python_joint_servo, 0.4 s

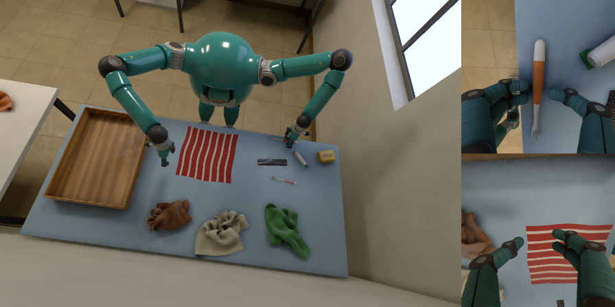R joints 136 63 -111 95 -64 73 50, 529 -181 152, -1 0 -100, -100 -1 1, 45, tips 0 -32 145, 12 30 146, -12 30 146. L joints 27 130 -50 134 -83 33 28, 266 448 5, 1 -1 -100, 100 -1 1, 27, tips 0 22 130, 12 -21 131, -12 -21 130. Torso joints 412. Base. Camera 864 63 1117, -38 5 -92, -12 99 10
right.servo_j([2.365, 1.100, -1.935, 1.662, -1.110, 1.276, 0.871])
right.gripper.move(0.045)
right.move_thumb(0.000, -0.032, 0.145)
right.move_index(0.012, 0.030, 0.146)
right.move_middle(-0.012, 0.030, 0.146)
left.servo_j([0.478, 2.274, -0.870, 2.340, -1.446, 0.571, 0.483])
left.gripper.move(0.027)
left.move_thumb(0.000, 0.022, 0.130)
left.move_index(0.012, -0.021, 0.131)
left.move_middle(-0.012, -0.021, 0.130)
torso.move(0.412)
base.move(0.000, 0.000, 0.000)

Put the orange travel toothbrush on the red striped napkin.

right.move_index(0.012, 0.031, 0.146)
right.move_middle(-0.012, 0.031, 0.146)
left.servo_j([0.468, 2.262, -0.866, 2.336, -1.468, 0.570, 0.499])
left.move_index(0.012, -0.022, 0.131)
left.move_middle(-0.012, -0.021, 0.131)
